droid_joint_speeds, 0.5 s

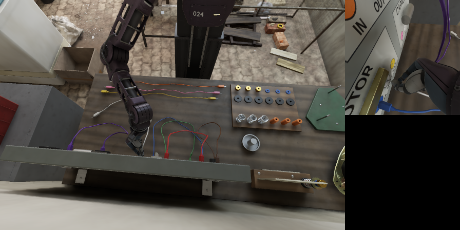R joints 36 38 -49 90 22 -77 154, 571 -224 69, 62 36 -70, -6 -86 -50, 3, tips 13 26 106, 14 45 106, 6 37 55, -9 35 48, -18 34 44. Torso joints 788. Base. Camera 651 -64 739, -36 -6 -93, -9 100 -3

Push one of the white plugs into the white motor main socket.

[-0.28, 0.33, -0.10, 0.59, -0.16, -0.01, 0.06, 1.00, -0.002, 0.002, -0.002, 0.000, 0.002, -0.001, 0.000, 0.000, 0.000, 0.000, 0.000, 0.002, 0.000, 0.000, 0.000, 0.001, 0.000, 0.000, 0.000]
